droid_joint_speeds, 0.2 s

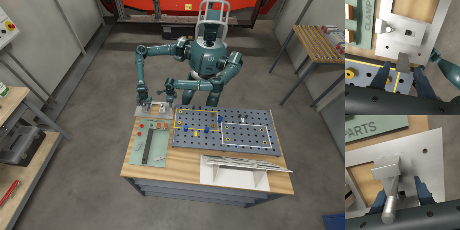R joints 103 46 -122 86 -79 69 13, 516 -294 854, 0 0 -100, 38 -93 0, 45. L joints 100 -5 -101 74 -77 82 9, 439 -102 926, 0 0 -100, -93 -38 0, 47. Torso joints 348. Base. Camera 1129 314 1915, -49 -29 -82, -48 88 -3

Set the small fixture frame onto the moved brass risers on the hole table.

[0.00, 0.00, 0.00, 0.00, 0.00, 0.00, 0.00, 0.68, -0.13, -0.02, -0.10, 0.00, -0.10, -0.13, 0.02, 0.57, 0.000, 0.000, 0.000, 0.00]
